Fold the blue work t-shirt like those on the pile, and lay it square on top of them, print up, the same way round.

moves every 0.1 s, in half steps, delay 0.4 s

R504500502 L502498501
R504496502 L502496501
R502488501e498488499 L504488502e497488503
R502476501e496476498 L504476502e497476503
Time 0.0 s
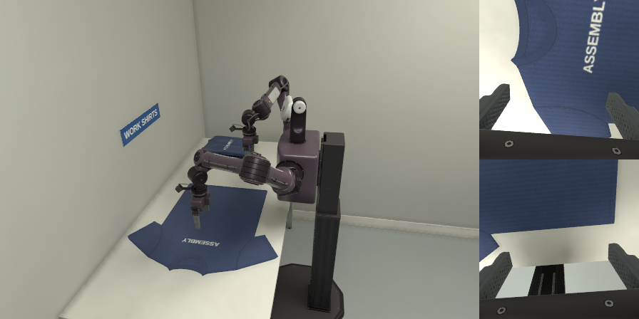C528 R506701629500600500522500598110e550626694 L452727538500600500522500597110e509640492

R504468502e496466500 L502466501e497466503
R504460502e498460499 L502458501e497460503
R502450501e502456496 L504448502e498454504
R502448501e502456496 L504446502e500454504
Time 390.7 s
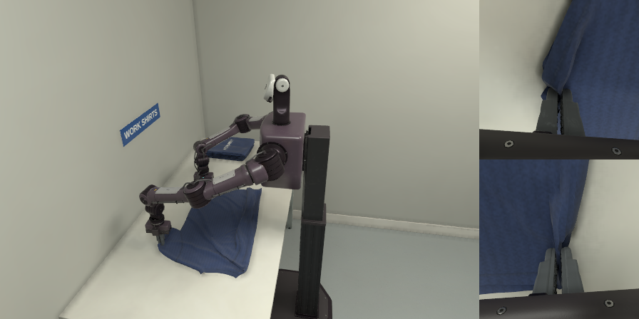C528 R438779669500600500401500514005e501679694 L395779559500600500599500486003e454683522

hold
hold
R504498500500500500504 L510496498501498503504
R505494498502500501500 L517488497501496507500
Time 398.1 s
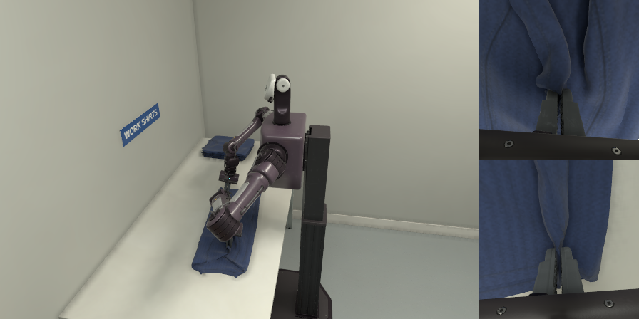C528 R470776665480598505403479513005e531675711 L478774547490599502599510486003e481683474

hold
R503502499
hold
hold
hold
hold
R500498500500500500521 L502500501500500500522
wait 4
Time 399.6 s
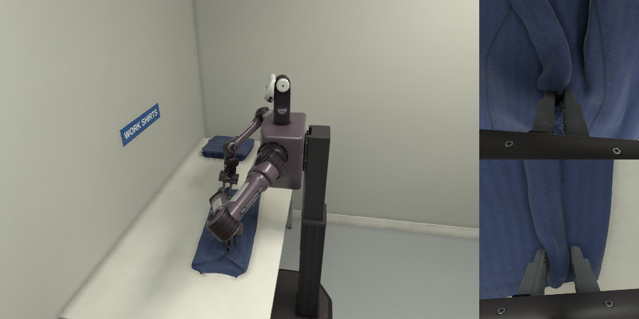C528 R470776665480598505403479513026e531675710 L478774547490599502599510486016e481683474

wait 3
R505498498 L505496498
R514494498 L512494497
R521486498 L517490497
R521480498 L519486496
R519478497499500497500 L519482496499500497500
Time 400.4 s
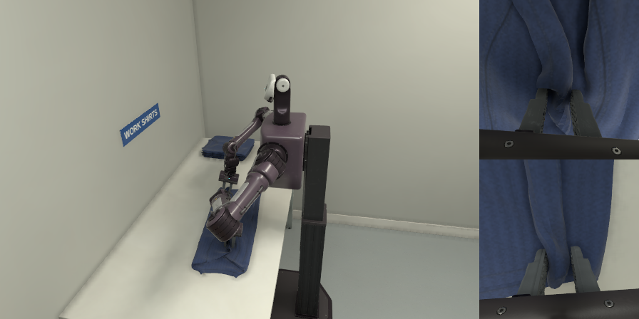C528 R470776665480598505403479513026e531675710 L478774547490599502599510486025e481683474

R518476499 L517478497500500496500
R515474500499500497500 L513476499500500496500
R513476501500500496500 L510478498
R508482501 L508486497
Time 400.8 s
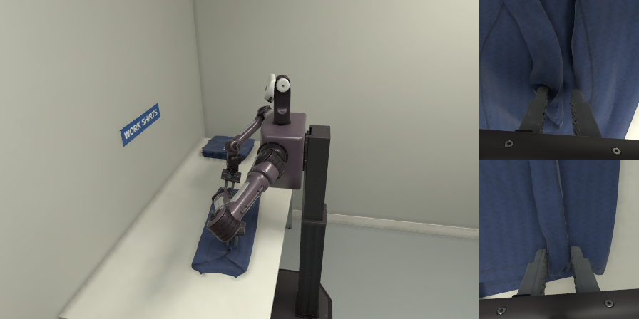C528 R474773664480598505403480513026e533674711 L481772546490600502599510486025e482683473

L503494497
hold
hold
hold
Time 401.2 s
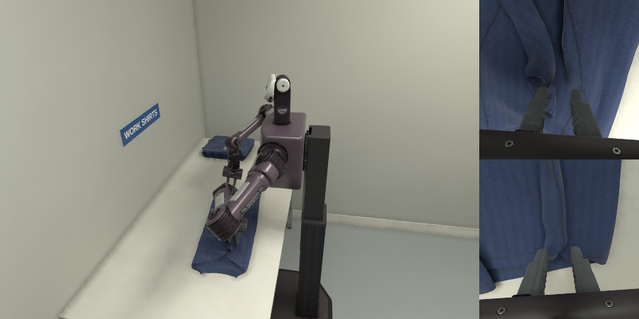C528 R476768665483598504402482513026e535672712 L484767546493600501599507486025e481682473

R500498500 L503498499
R501490498e496488500 L503490499e491488505
R503474499e496472500 L503476499e491474505
R502460501e500464500 L500460500e497466503
R503452499e500462500 L503452499e498462504
R503456499e498462499 L503456499e497462503
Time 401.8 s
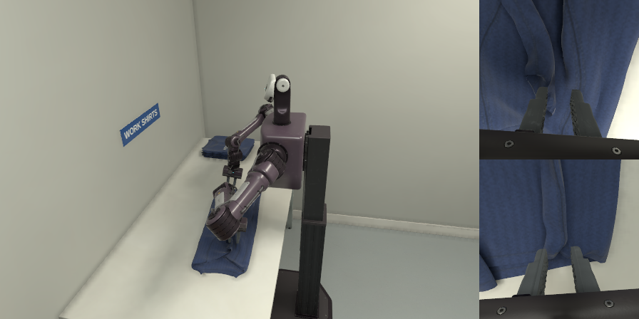C528 R477768665483598505402483513026e536672712 L484767546493600501599507486025e481681473

R501462498e498466499 L503464499e498466504
R503466499e498466499 L501466498e499466502
R503466499e498466499 L500466500e499466502
R500464500e498466499 L503466499e499466502
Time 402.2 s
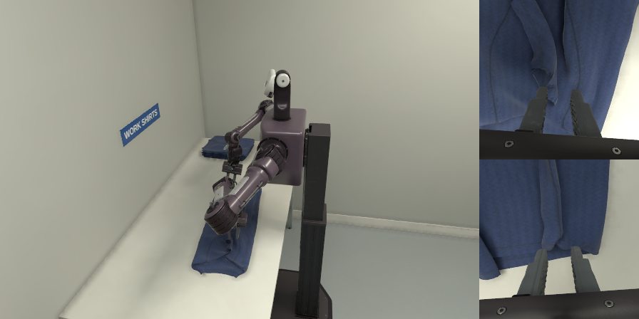C528 R477760665483598504402483513026e536664713 L484759546493600501599507486025e480674474

R503466499e498466499 L503466499e499466502
R503472499e496468498 L503472499e501468503
Re496478498 Le501478503
hold
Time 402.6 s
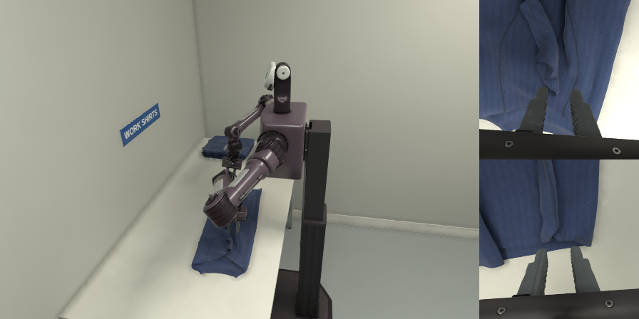C528 R477752665483598504402482513026e536656713 L484751546493600501599507486025e480666474

hold
hold
hold
hold
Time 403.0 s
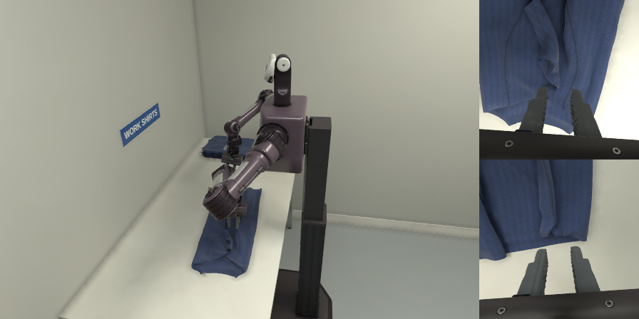C528 R477746665483598505402483513026e535650713 L484745546493600501599507486025e480660474

L501498498 B499494506
B496483517
B493470529
L507496510498500499500 B491459539
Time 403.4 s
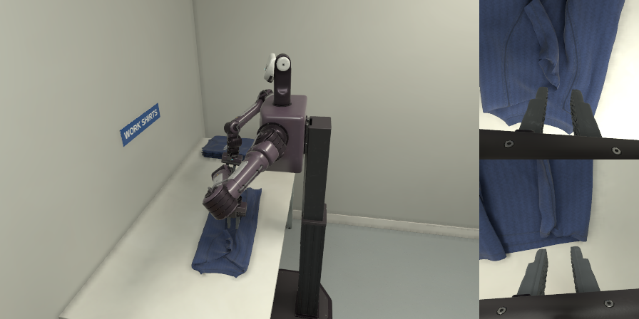C528 R477747665483598504402483513026e535650713 L484746546493600501599507486025e480660474

B490451547
R504500506 B489446552
B489445554
B489448552
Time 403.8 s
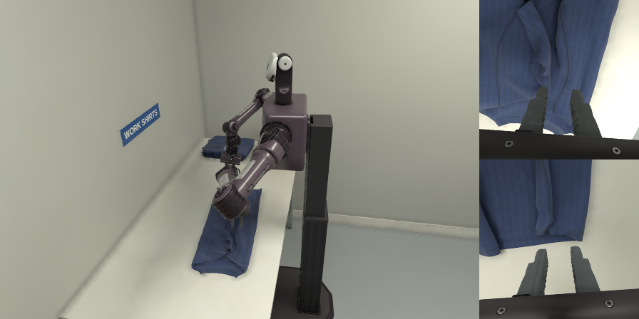C528 R475746667483598504402483507026e532650718 L490746549493600501599507493025e488660476

L500500496 B490454546
B492462537
B494473527
B497486514
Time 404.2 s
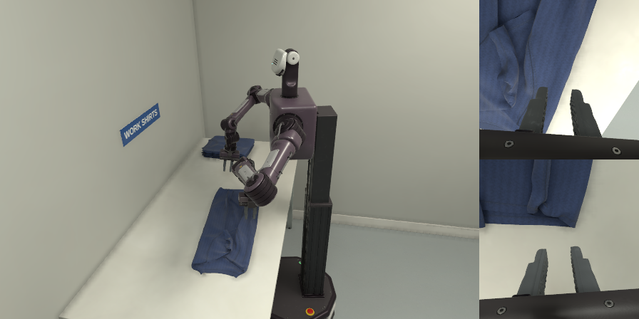C528 R472747677482598500402482491026e520650735 L505745563493600499599507508025e514660490

B497493508
B493489514
B485478528
B478465541
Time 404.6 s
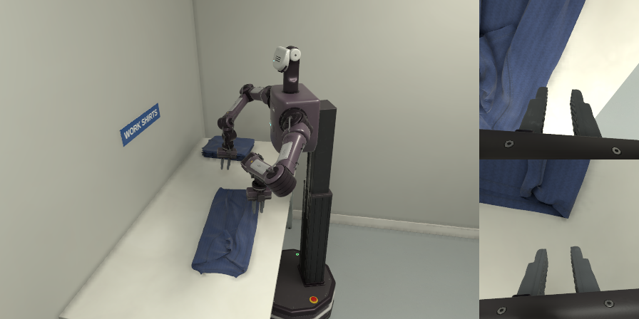C528 R468747683483598498403483481026e509650745 L513745573493600498598507519025e532660502

B473456551
B470451557
B469450559
B471452557
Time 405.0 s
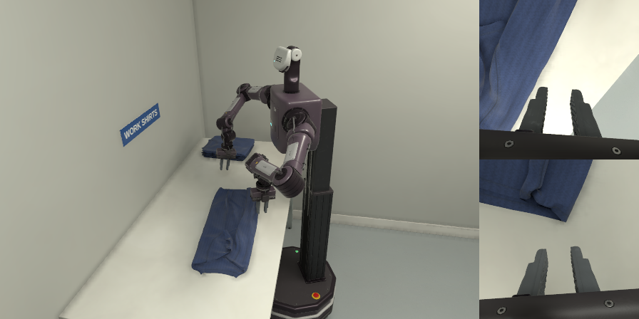C528 R468746681483599498405483475026e506650749 L520746574494600499597506525025e541660506

B475458551
B480467540
B486477527
B493489513
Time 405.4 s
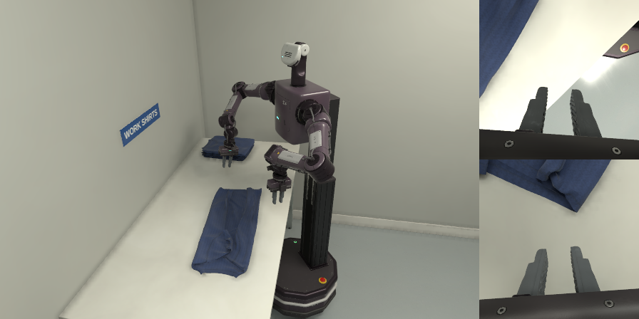C528 R471746689483598494410482459026e496650759 L541745593494600497591507541025e571660526

B494495509
B487491517
B476481531
B466472543
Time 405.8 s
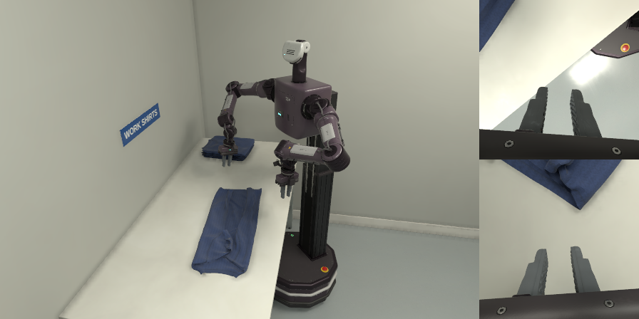C528 R470747692484598493415483450026e487650764 L550745604494600496586507551025e591660543

B458466552
B455463557
B455462558
B459465554
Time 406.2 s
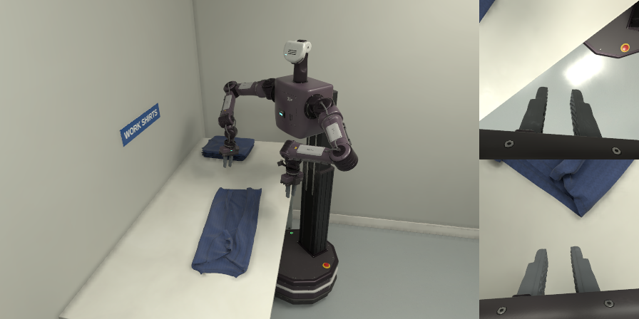C528 R473747690485599493419483444026e485650766 L559746607495600497582506557025e602660551

B465470546
B473478535
B483487522
B493495509
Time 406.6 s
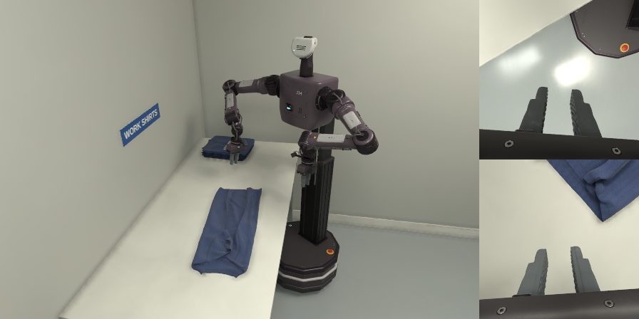C528 R482746697486598489430482431026e480650772 L581745631495600495571507570025e631660579

hold
hold
hold
hold
